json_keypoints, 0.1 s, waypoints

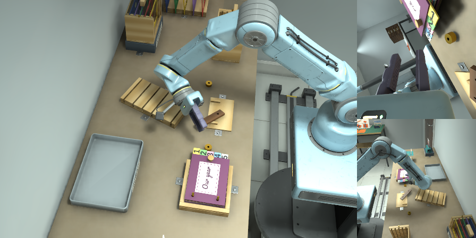R 488 125 891, -58 72 -39, 20 -33 -92, 27. Camera 474 866 1859, 7 -62 -78, -99 -14 3
{"arm": {"points": [557.7, 39.1, 937.3, 483.3, 133.1, 912.8, 492.8, 117.4, 869.4]}}

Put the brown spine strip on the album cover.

{"arm": {"points": [524.1, 14.0, 963.2, 477.4, 109.2, 900.4, 507.4, 81.9, 861.8]}}
